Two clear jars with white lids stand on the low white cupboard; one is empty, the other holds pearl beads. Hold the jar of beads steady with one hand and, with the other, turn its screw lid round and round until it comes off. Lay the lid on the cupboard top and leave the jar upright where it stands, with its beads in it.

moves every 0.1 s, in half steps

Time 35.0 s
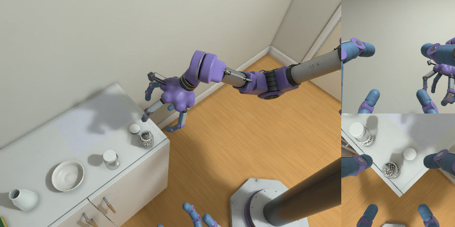C558 R491689375450586495567542561119t500431679i569500679m500569679r430500679 L509669275456436563587452512109t500564679i564500679m500435679r436500679

hold
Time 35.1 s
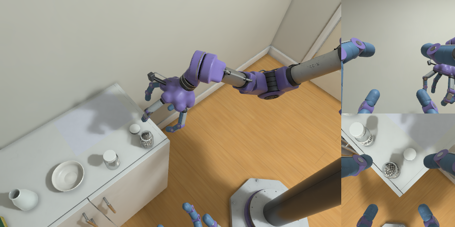C558 R491689375450586495567542561119t500431679i569500679m500569679r430500679 L509669275456436563587452512109t500564679i564500679m500435679r436500679

done
